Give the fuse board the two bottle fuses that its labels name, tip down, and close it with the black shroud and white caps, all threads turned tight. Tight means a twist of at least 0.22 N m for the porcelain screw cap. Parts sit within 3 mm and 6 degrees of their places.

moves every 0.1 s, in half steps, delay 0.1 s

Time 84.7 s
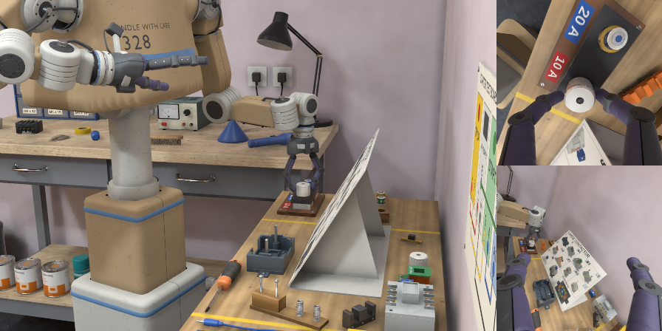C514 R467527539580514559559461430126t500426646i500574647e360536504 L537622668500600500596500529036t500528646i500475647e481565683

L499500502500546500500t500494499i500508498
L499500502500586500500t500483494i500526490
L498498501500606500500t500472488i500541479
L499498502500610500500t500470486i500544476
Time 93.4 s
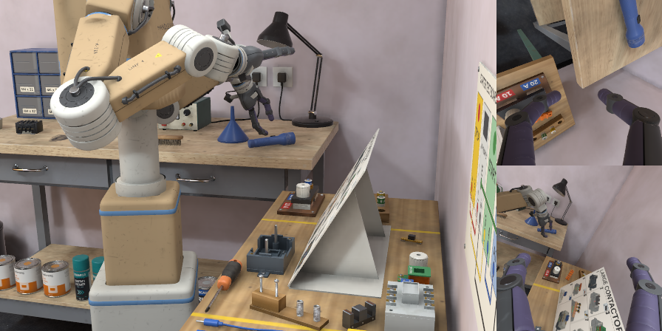C514 R508527585529514595589461479126t500426646i500574647e442537493 L508586718543582537526449582049t500533646i500468647e431567690

B501507586
B501508587
B502508586
B502507586
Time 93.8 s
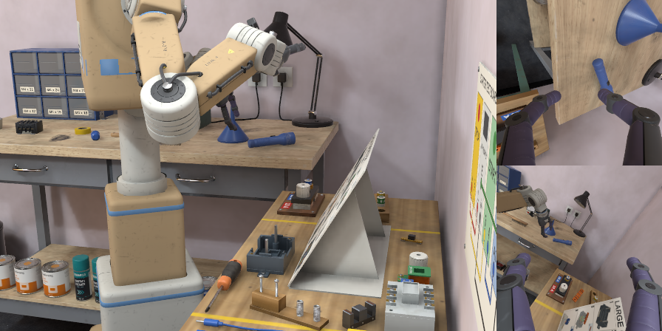C514 R514527606507514599592461499126t500426646i500574647e466537499 L485586735534582546508449586049t500533646i500468647e418567691

B501507585
B501507580
B501507577
B501506575
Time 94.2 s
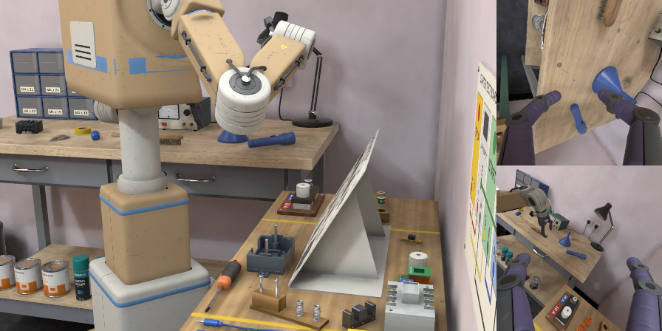C514 R515527630483514597589461522126t500426646i500574647e495537515 L455586748522582553486449585049t500533646i500468647e402567690

B501506570
B501506566
B501506562
B501505556
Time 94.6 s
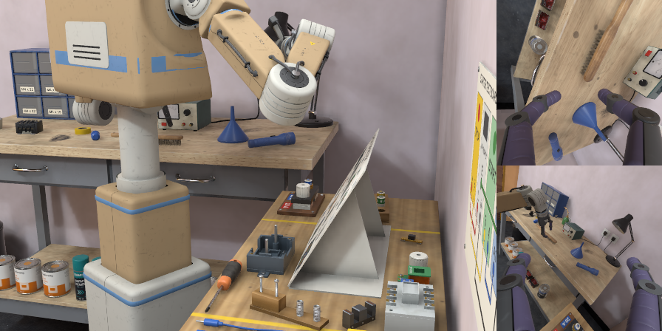C514 R512527650463514592583461539126t500426646i500574647e516537534 L429586753510582556469449580049t500533646i500468647e388567685

B501504550
B500503545
B500503537
B501503531
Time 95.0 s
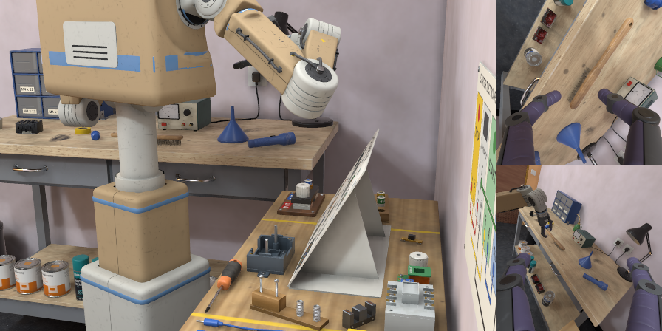C514 R507527663451514586577461551126t500426646i500574647e529537550 L410586753502582557458449575049t500533646i500468647e379567679

B501502524
B500501517
B500501510
hold
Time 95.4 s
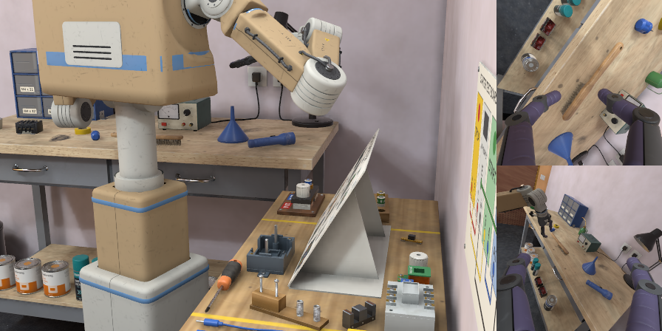C514 R504527669445514582573461556126t500426646i500574647e534537559 L401586753499582557453449572049t500533646i500468647e375567676

hold
hold
R517510486500488487500t500509500i500491500
R536522471499474475500t500512500i500488500
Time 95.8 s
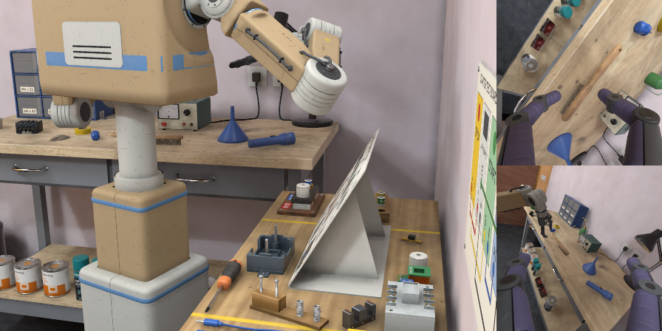C514 R504528669444515582572460557126t500426646i500573647e534537560 L401586753498582557453449572049t500533646i500468647e374567676

R557532454500464465500t500511500i500489500
R571536444501458461500t500508499i500490499
R575536437503460461500t500506500i500489500
R574534434502464465500t500505500i500489500
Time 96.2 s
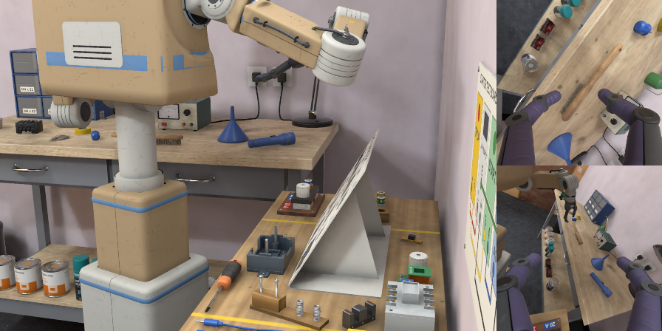C514 R517535658430530565543445571101t500440646i500558647e544522559 L401586753498582557453449572049t500533646i500468647e374567676

R570532431500466465500t500506500i500488500
R573528428498470464500t500507500i500489500
R572526425494476465500t500508500i500489500
R568524424494480465500t500508500i500489500
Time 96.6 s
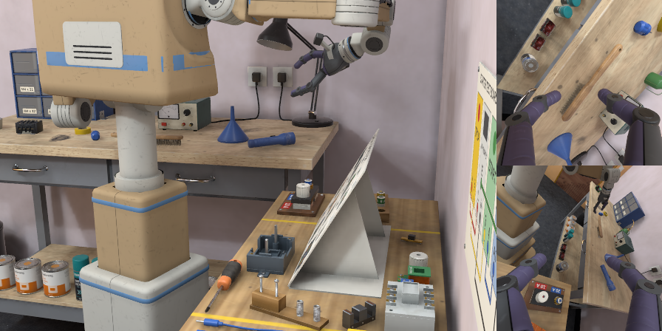C514 R534543643427548549511438577079t500448646i500544647e552496561 L401586753498582557453449572049t500533646i500468647e374567676

R567522422492484462500t500508500i500495500
R567520420490488462500t500508500i500496500
R567520420488492461500t500508500
R565520419489496459500t500499500i500498500
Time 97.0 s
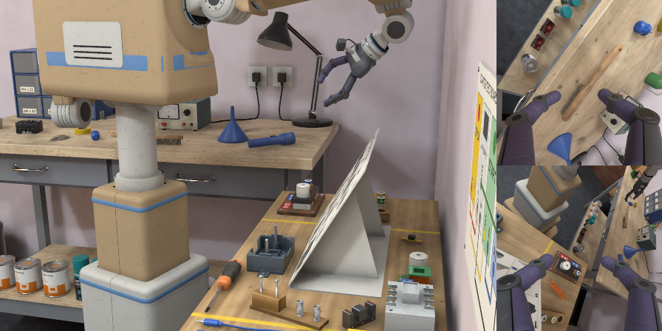C514 R549548627438568539488442580062t500458646i500537647e552479564 L401586753498582557453449572049t500533646i500468647e374567676

R563520419488498457500t500508499i500485497
R564522417488498457500t500504500i500499500
R562524418487498459500t500510499i500489498
R561528420487498459500t500501500i500506501
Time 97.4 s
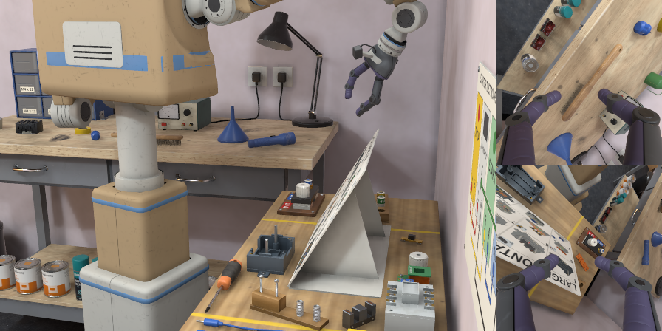C514 R565554610460585533471454584048t500465646i500530646e547472560 L401586753498582557453449572049t500533646i500468647e374567676

R560532422487498459500t500499500
R559538421487496459500
R555544420488496461500i500504500
R547550426490496464500
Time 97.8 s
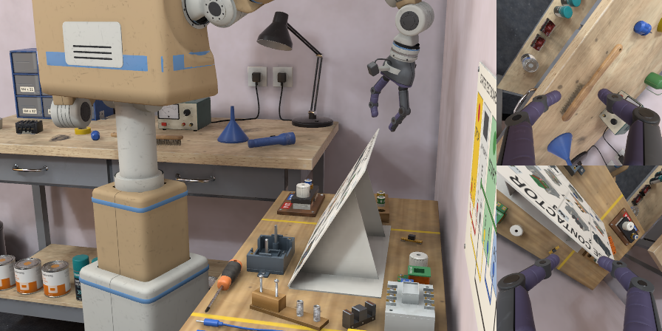C514 R579562593485596525458471586052t500465646i500534647e543469555 L401586753498582557453449572049t500533646i500468647e374567676

R534546441492496471500
R523538459494496479500
R511522478495498488500
R500506492
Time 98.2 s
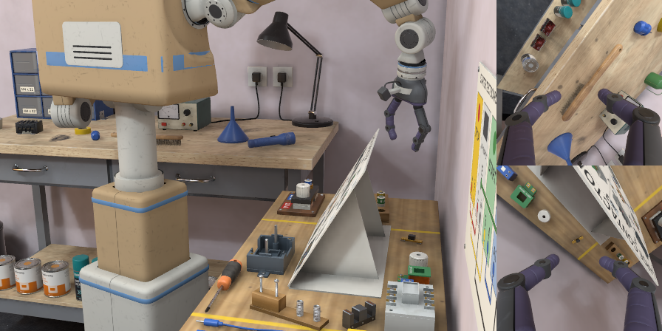C514 R586571582502598521451483586054t500465646i500535646e541470552 L401586753498582557453449572049t500533646i500468647e374567676

hold
hold
hold
hold
hold
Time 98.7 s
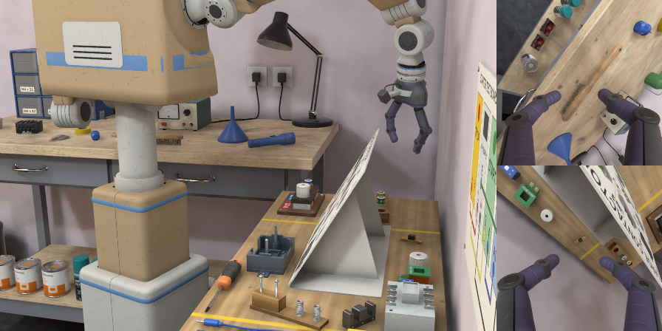C514 R586571582503598520451484586054t500465646i500535646e540470551 L401586753498582557453449572049t500533646i500468647e374567676

R496494501
hold
R496496501
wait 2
R501516488501502496500
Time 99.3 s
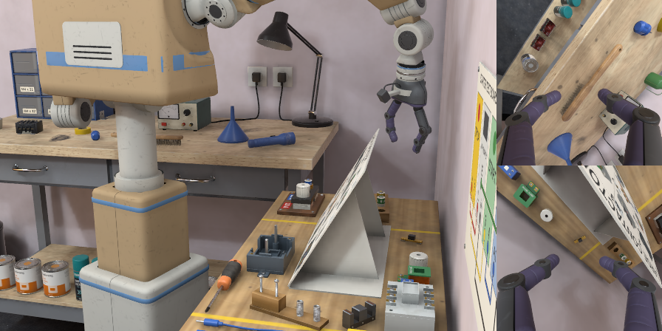C514 R586571582503598520451484586054t500465646i500535646e540470551 L401586753498582557453449572049t500533646i500468647e374567676

R509534478500502492500
R511546470499498489500
R510552467497494489500
R505556470496492491500
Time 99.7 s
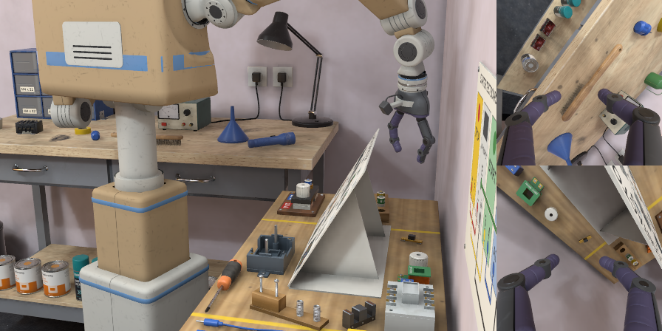C514 R588578578507598520451486586054t500465646i500535646e541473551 L401586753498582557453449572049t500533646i500468647e374567676

R504556472494490492500
R503556474491496495500
R500560477487504500500
R502560480487510502500
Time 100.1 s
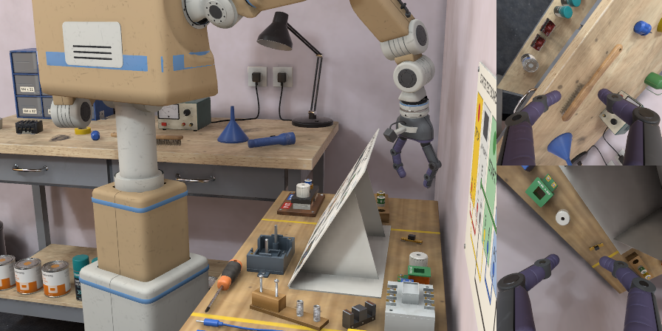C514 R590592571511598515446493584054t500465646i500535646e545483553 L401586753498582557453449572049t500533646i500468647e374567676

R504560480488514505500
R504562480488516507500
R501562484488516505500
R500562485489514503500
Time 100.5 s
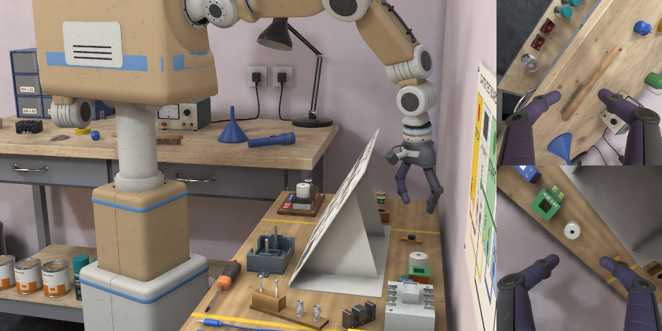C514 R591606567507600506455498589054t500465646i500535646e550495557 L401586753498582557453449572049t500533646i500468647e374567676

R501560488491512504500
R500554492493508502500
R499546496496506501500
R498524499
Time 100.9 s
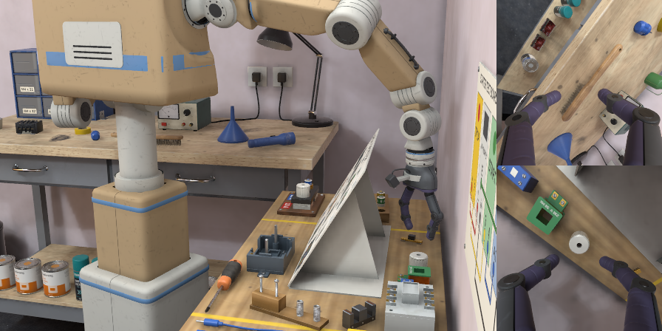C514 R592618565505600500461502592054t500465646i500535646e551505561 L401586753498582557453449572049t500533646i500468647e374567676

hold
R496496499
hold
R498500499i500499500
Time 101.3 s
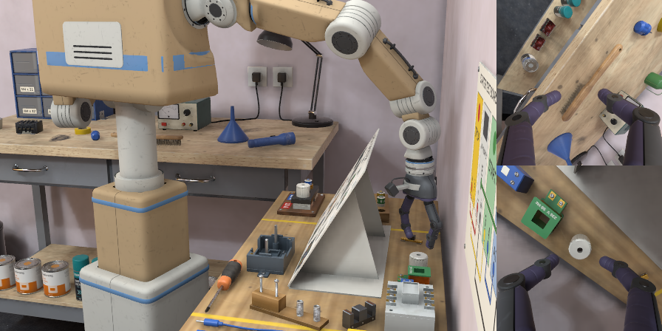C514 R592621565505600499462503593054t500465646i500535646e551509563 L401586753498582557453449572049t500533646i500468647e374567676

R498516499t500506499i500492499
R498534501t500501500i500499500
R498542501t500508499i500489498
R498540499t500498501i500502501
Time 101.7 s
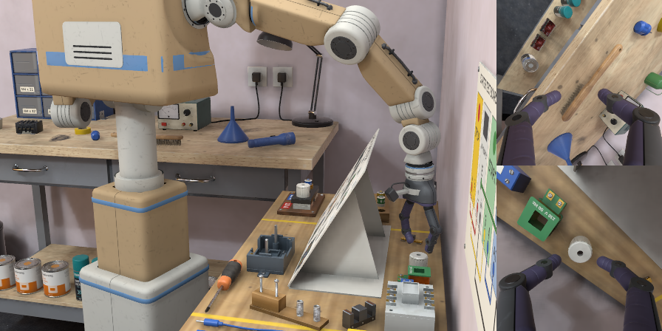C514 R592627565505600499462503593047t500468645i500531646e551515566 L401586753498582557453449572049t500533646i500468647e374567676

R498532499
R496522499i500505501
R496510499
hold
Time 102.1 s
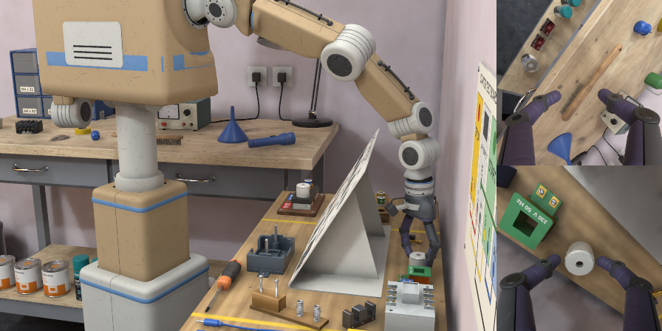C514 R592634565505600499462503593049t500467646i500532647e550522569 L401586753498582557453449572049t500533646i500468647e374567676

R498496499
hold
Rt500506500i500494500
Rt500513500i500488500
Ri500488500
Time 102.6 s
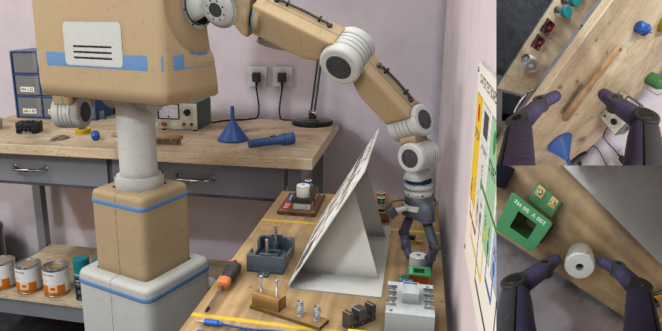C514 R592634565505600499462503593039t500472646i500528647e550522569 L401586753498582557453449572049t500533646i500468647e374567676

Rt500509498i500488497
Rt500518492i500471488
Rt500529486i500458477
R498492499t500530485i500457476
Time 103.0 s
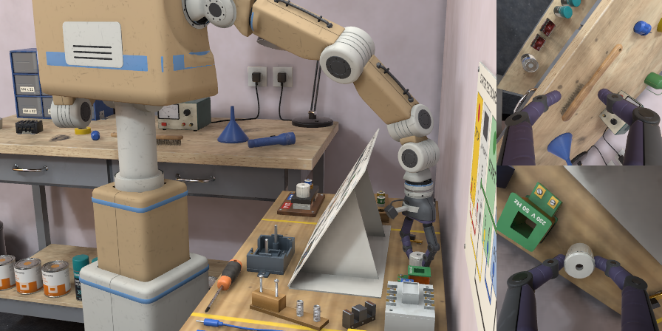C514 R592634565505600499462503593032t500476646i500524646e550522569 L401586753498582557453449572049t500533646i500468647e374567676

R498470499t500531485i500455475
R498448501
R496440507498498499500
R499442518497496497500
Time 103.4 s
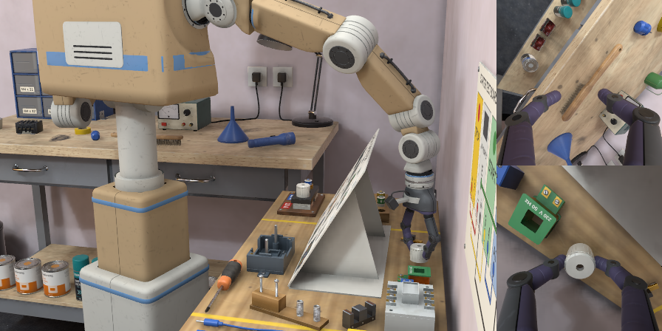C514 R593626565506600498462504592031t500477645i500524646e551513565 L401586753498582557453449572049t500533646i500468647e374567676

R503446540495492496500
R508452559493488496500
R509458569493486496500
R510462574491482495500
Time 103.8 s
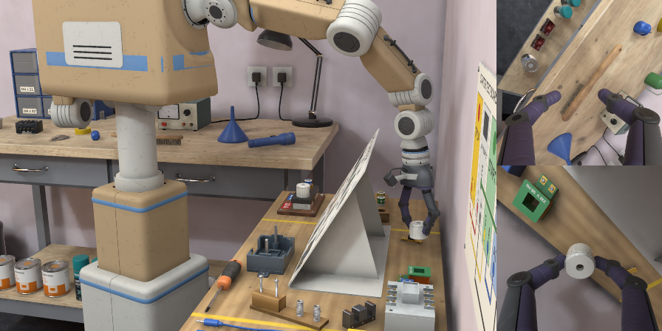C514 R594617574509599495456509590031t500477645i500524646e552507564 L401586753498582557453449572049t500533646i500468647e374567676

R511468576492474498500
R512472574494466500500
R511476576496456501500
R511478576495450503500
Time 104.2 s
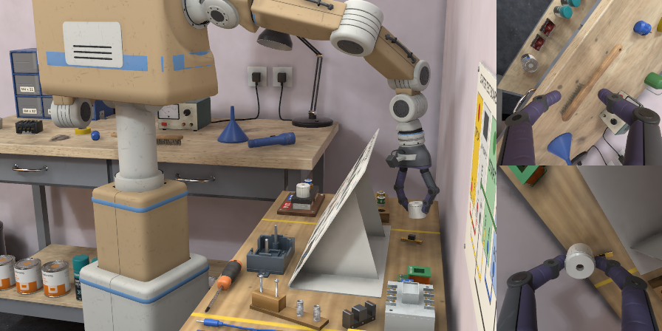C514 R597611592512599492435514575031t500477645i500524646e555509571 L401586753498582557453449572049t500533646i500468647e374567676

R513480577495442503500
R513480577497438503500
R513482577497434503500
R513484575497434503500
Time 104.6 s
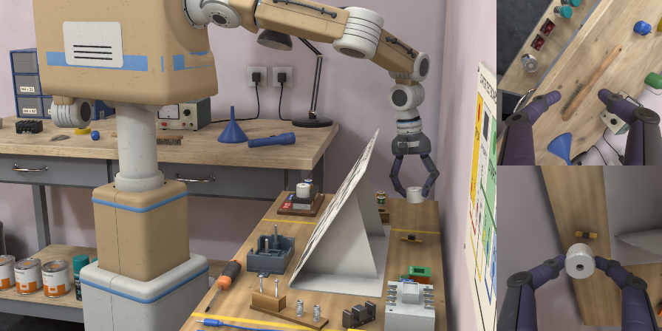C514 R601607609512599495409513539031t500477645i500524646e557512581 L401586753498582557453449572049t500533646i500468647e374567676

R515484577499430504500
R513484577499428504500
R510486578499424502500
R506486579498424499500
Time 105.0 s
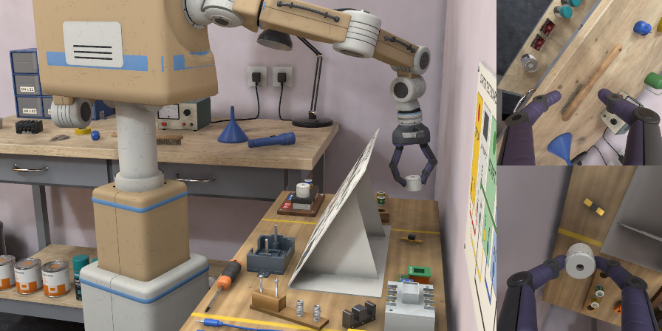C514 R604605624510599499401510494031t500477645i500524646e558513592 L401586753498582557453449572049t500533646i500468647e374567676

R502486578499424498500
R496488578499422498500
R483492587497414497500
R469494593495408494500
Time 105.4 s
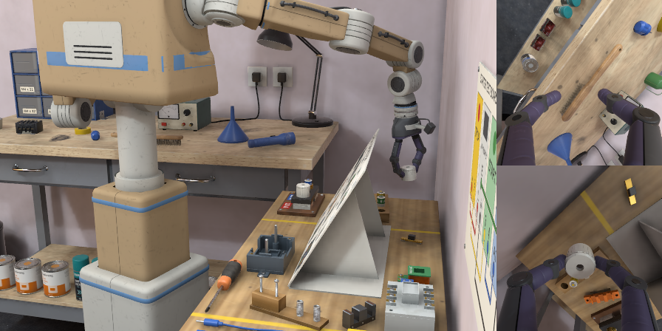C514 R603603643510599504425510435031t500477645i500524646e557512611 L401586753498582557453449572049t500533646i500468647e374567676

R449498589493402494500
R431502580491402495500e493488538
R415508569490402497500
R409510561490402499500
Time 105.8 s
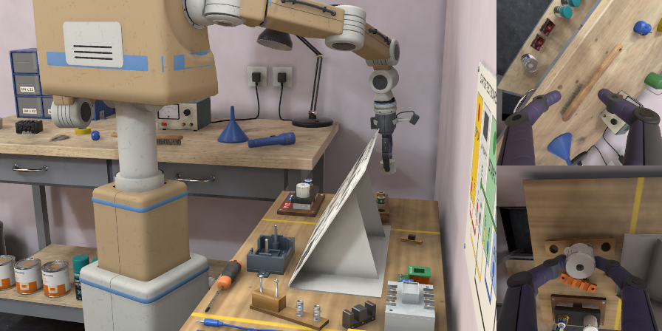C514 R593604659510599505478507403031t500477645i500524646e556510617 L401586753498582557453449572049t500533646i500468647e374567676

R405512553490402499500
R402512549489402501500
R402514544491404504500
R402516544493404504500
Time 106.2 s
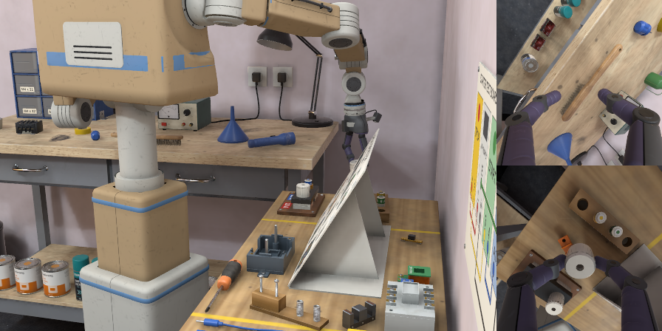C514 R573608671507600503548500412031t500477645i500524646e554509624 L401586753498582557453449572049t500533646i500468647e374567676

R402516542493402504500
R407514539493406504500
R420510533494422505500
R441508522497442503500
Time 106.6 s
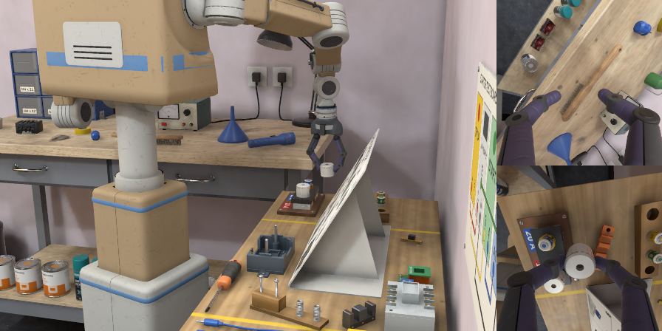C514 R552612680502600500595498468031t500477645i500524646e547509636 L401586753498582557453449572049t500533646i500468647e374567676

R468502511499468504500
R489498503
hold
hold
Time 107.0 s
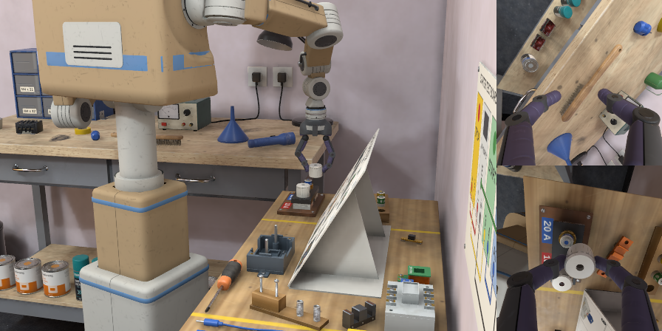C514 R548613682500600500598500482031t500477645i500524646e545509639 L401586753498582557453449572049t500533646i500468647e374567676

hold
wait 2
R497496495
hold
hold
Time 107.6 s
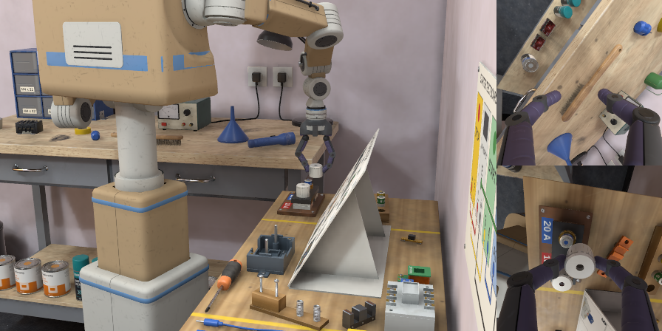C514 R548613682500600500598500482031t500477645i500524646e546509638 L401586753498582557453449572049t500533646i500468647e374567676

hold
R482504513
R467512526
R470520523
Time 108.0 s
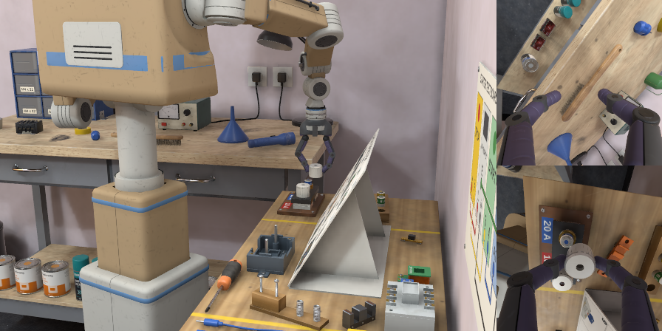C514 R546614684500600500598500481031t500477645i500524646e543511641 L401586753498582557453449572049t500533646i500468647e374567676

R484524512
R493528502
R499526498
R499516498
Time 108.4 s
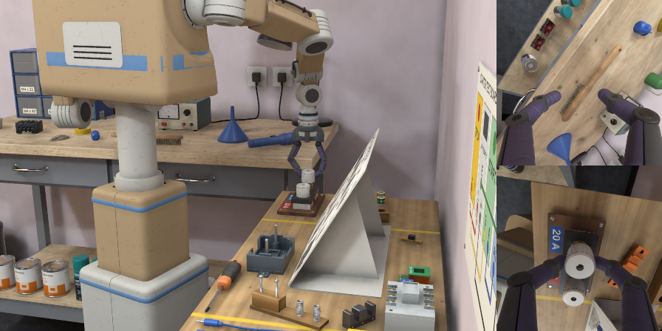C514 R543619686500600500598500481031t500477645i500524646e540514644 L401586753498582557453449572049t500533646i500468647e374567676

hold
hold
hold
R499502496500544500500
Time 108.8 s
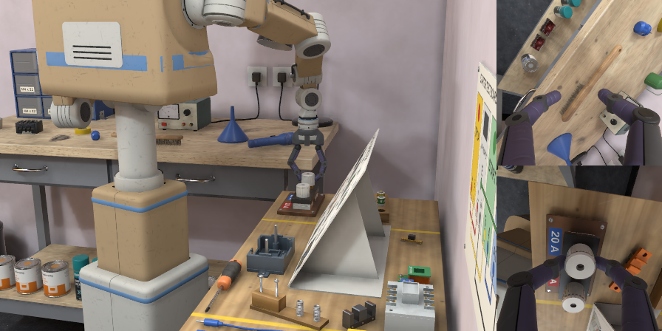C514 R543620687500600500598500482031t500477645i500525646e539516644 L401586753498582557453449572049t500533646i500468647e374567676

R499502496500588500500
R499502496500608500500
R499502496500610500500
R499502496500610500500
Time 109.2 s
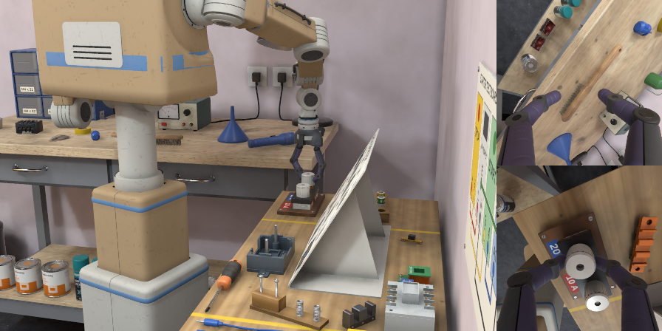C514 R543621687500600500564500423031t500477645i500525646e539519642 L401586753498582557453449572049t500533646i500468647e374567676

R499502496500610500500t500529486i500455474
R497502495500608500500
R497502495500608500500
R497502495500610500500
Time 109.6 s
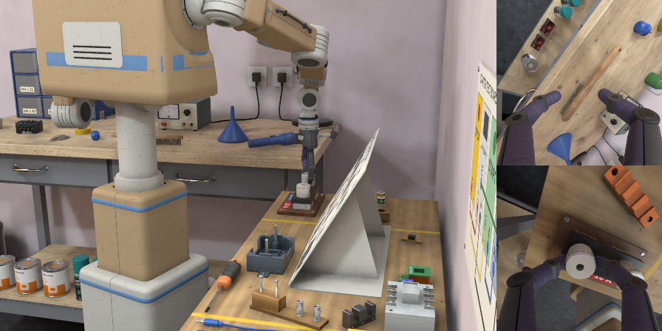C514 R543621687500600500500500400031t500477645i500524646e538522641 L401586753498582557453449572049t500533646i500468647e375567676

R497502495500610500500
R497502495500612500500
R497500495500612500500
R497500497500608500500
